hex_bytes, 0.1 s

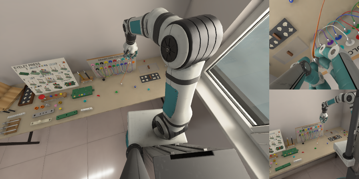R -34 517 591, -5 99 16, -25 -16 95, 25, tips 0 28 100, 15 -5 147, 11 13 146, -10 13 146, -16 -5 146. Base. Camera 837, 0 88 48, 100 0 0

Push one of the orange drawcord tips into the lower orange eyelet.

77B8A685E8218047EAEFB800800800800800800800800800800800800800800800800800800
